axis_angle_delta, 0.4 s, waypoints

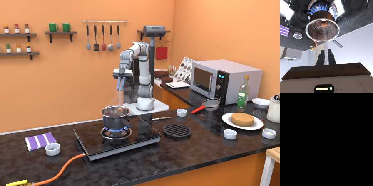R 504 -486 316, 51 -49 -71, 70 72 0, 11. Base. Camera 1650 -1088 740, -79 51 -33, 54 84 2

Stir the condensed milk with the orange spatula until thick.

position: 2.5 -4.0 -0.1; rotation: 0.49 0.22 0.84 0.4; gripper: 0.0
